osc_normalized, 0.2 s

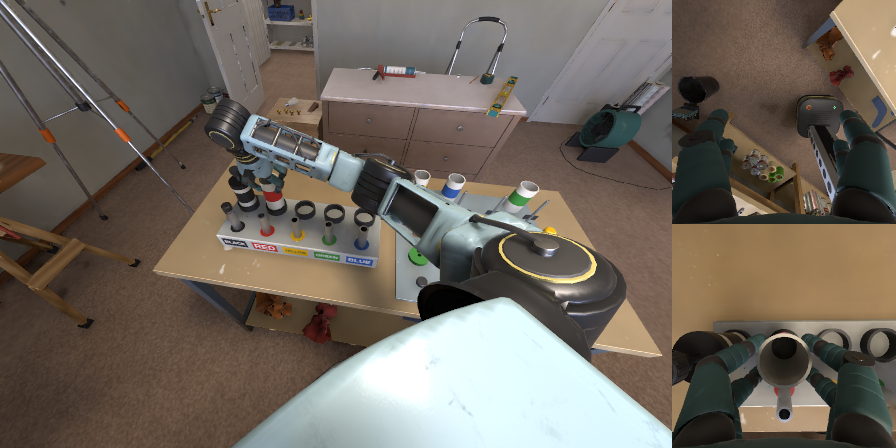R 610 -168 167, 24 -24 -94, -71 -71 0, 34, tips 19 -24 130, 19 25 131, -19 26 131, -19 -26 131. L 442 362 323, 0 0 -100, 0 -100 0, 112, tips 19 66 131, 19 -66 131, -19 -66 131, -19 66 131. Base. Head -35 52. Camera 115 -43 590, 50 -36 -79, -58 -81 0

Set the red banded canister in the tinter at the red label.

[0.005, 0.000, -0.026, 0.000, 0.000, 0.000, 0.67, 0.000, 0.000, 0.000, 0.000, 0.000, 0.000, 0.000, 0.000, 0.000, 0.000, 0.000, 0.000, 0.000, 0.000, 0.000, 0.000, 0.000, 0.000, -1.00, 0.000, 0.000, 0.000, 0.000, 0.000, 0.000, 0.000, 0.000, 0.000, 0.000, 0.000, 0.000, 0.000, 0.000, 0.000, 0.000, 0.000]
